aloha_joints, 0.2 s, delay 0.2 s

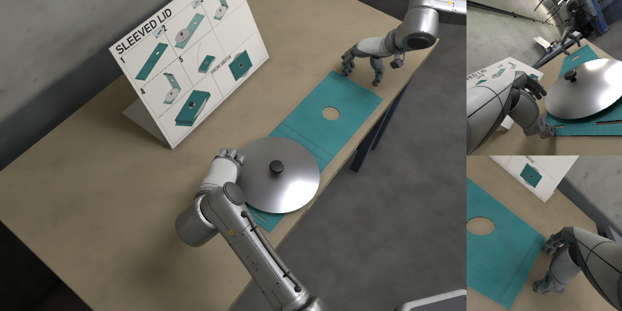R joints 62 73 -59 79 -106 60 -150, 703 -416 819, -8 -1 -100, 99 -12 -8, 68, tips 12 9 134, 24 93 135, 6 93 135, -11 94 131. L joints 67 25 -26 50 96 -67 -56, 831 69 837, 12 -39 -91, -26 87 -41, 68, tips 12 -9 135, 25 -94 135, 7 -93 135, -11 -94 131. Torso joints 561. Base. Camera 561 500 1750, 28 -45 -85, -85 -53 0
[1.173, 0.439, -0.460, 0.867, 1.667, -1.174, -0.976, 0.65, 0.012, -0.009, 0.135, 0.025, -0.094, 0.135, 0.007, -0.093, 0.135, -0.011, -0.094, 0.131, 1.086, 1.277, -1.025, 1.382, -1.856, 1.053, -2.624, 0.66, 0.012, 0.009, 0.134, 0.024, 0.093, 0.135, 0.006, 0.093, 0.135, -0.011, 0.094, 0.131, 0.561, 0.000, 0.000, 0.000]

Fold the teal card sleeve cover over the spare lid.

[1.167, 0.433, -0.454, 0.854, 1.674, -1.171, -0.993, 0.73, 0.011, -0.001, 0.134, 0.025, -0.094, 0.135, 0.007, -0.094, 0.135, -0.011, -0.094, 0.131, 1.049, 1.304, -0.994, 1.407, -1.820, 0.991, -2.598, 0.67, 0.012, 0.009, 0.134, 0.025, 0.094, 0.135, 0.006, 0.094, 0.135, -0.011, 0.094, 0.131, 0.560, 0.000, 0.000, 0.000]
